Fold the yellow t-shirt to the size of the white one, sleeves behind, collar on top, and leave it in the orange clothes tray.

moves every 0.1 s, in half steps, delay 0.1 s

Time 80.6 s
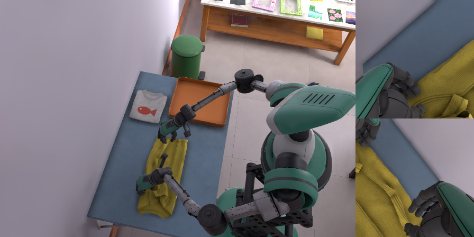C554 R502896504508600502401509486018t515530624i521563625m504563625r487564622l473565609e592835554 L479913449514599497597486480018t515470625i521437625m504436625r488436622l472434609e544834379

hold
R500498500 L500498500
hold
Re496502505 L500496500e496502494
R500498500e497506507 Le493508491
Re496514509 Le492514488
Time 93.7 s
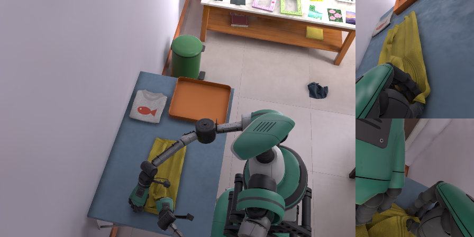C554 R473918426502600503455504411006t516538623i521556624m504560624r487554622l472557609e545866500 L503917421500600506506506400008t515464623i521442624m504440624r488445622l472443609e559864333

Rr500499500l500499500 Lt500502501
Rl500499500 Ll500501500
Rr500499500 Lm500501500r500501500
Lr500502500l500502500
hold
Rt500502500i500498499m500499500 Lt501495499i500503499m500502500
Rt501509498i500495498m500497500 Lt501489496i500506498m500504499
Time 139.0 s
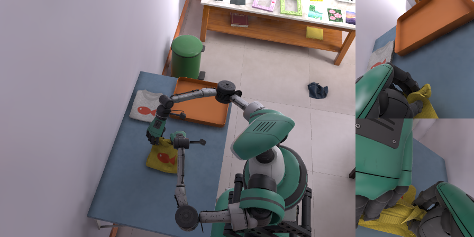C554 R488901507500600500455500411005t516540622i521560625m504560625r488556622l472558610e572866561 L518900500500600500506500400007t515462623i522439625m504440625r487443622l473442609e522866392

R497466481l500499500 L496466483
R498468484i500488496e489482495 L498466484e499480487
R497466486m500494498r500499500 L498466484
R498466488i499488496 L499466487
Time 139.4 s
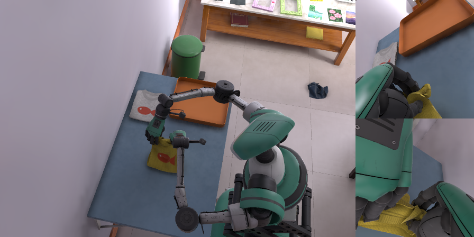C554 R488894503500600500455500411005t516540622i521560625m504560625r488556622l472557610e570863560 L518893496500600500506500400007t515462623i522439625m504440625r487443622l473442609e522862389

R498466488 L498466488
R498466488 L498466488
R498464488t501517493l500499500 L499466491
R500466489r500499500 L499466491
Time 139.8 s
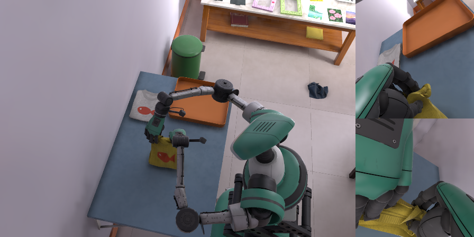C554 R487887501500600500455500411005t516540623i521560625m504560625r488555622l472557610e568860558 L517886493500600500506500400007t515462623i522439625m504440625r487443622l473442609e522859388

R499466491i499487496 L499466491500500500500
R499464491 L498464490
R499464491m500494498 L499464491
R499464493m500493498 L499464493
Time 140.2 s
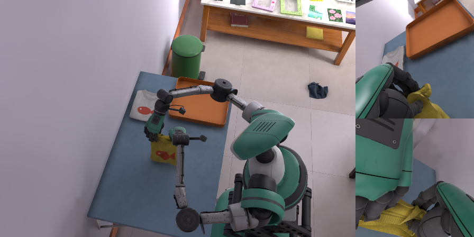C554 R487880499500600500455500411005t516540623i521560625m504560625r487554622l472556610e566857557 L517879492500600500506500400007t515462623i522439625m504440625r487443622l473442609e522857387

R499464493 L499464493
R499464493r500499500 L500464494
R500464496t502518493i499487495l500499500e494478493 L500464496e501478498
R502466496e494480493 L502466496
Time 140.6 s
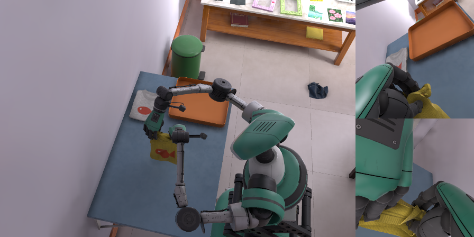C554 R486873497500600500455500411005t516540623i521560625m504559625r487554622l472556610e564854555 L516872490500600500506500400007t515462623i522439625m504440625r487443622l473442609e522854387

R501478498e497486497 L501478498
Rm501493497
hold
Ri500486495
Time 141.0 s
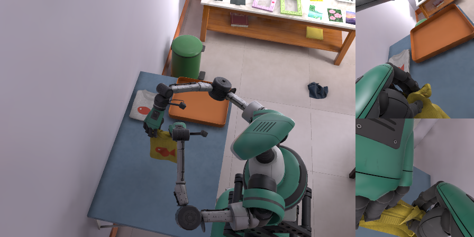C554 R486868497500600500455500411005t516540623i520560625m504559626r487554622l472555609e563851554 L516867490500600500506500400007t515462623i522439625m504440625r487443622l473442609e522851388

Rt502519492
hold
L503498499
hold
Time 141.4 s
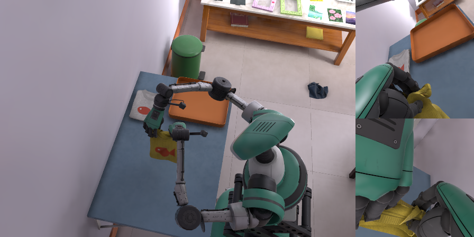C554 R486868497500600500455500411005t516540623i521560626m504559626r487554622l472555609e563851554 L516867490500600500506500400007t515462623i522439625m504440625r487443622l473442609e522850388

hold
hold
Rr500499500
hold
